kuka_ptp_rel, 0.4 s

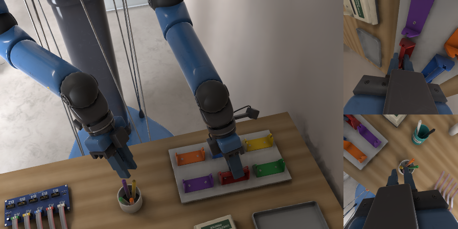R joints -27 -7 105 -3 -66 -17, 467 -29 112, 50 20 -84, 65 -73 22, 20. L joints -2 -1 86 -11 -54 -90, 542 236 40, 52 14 -84, -85 15 -50, 16. Torso joints 832. Camera 849 -59 833, -55 21 -81, 37 93 -1

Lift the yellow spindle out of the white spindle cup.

R: PTP_REL {A1 0.39, A2 2.88, A3 -7.93, A4 0.07, A5 5.07, A6 -0.09}
L: PTP_REL {A1 1.18, A2 -3.01, A3 10.49, A4 6.29, A5 -7.20, A6 1.09}
L: GRIP(25.5)
